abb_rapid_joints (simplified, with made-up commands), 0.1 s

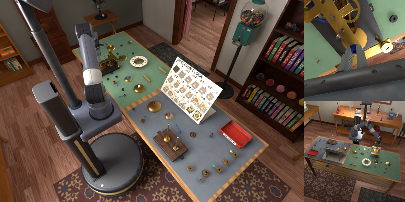R joints -65 55 63 -1 62 80, 295 512 120, 1 -1 -100, -25 -97 1, 13. Torso joints 577. Base. Camera -109 -792 1099, 38 52 -77, 80 -60 -1
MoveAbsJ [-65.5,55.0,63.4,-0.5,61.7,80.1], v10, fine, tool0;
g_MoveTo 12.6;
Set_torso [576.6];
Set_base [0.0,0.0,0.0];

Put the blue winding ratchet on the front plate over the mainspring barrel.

MoveAbsJ [-65.4,55.6,63.6,-0.5,60.9,80.1], v40, fine, tool0;
g_MoveTo 7.7;
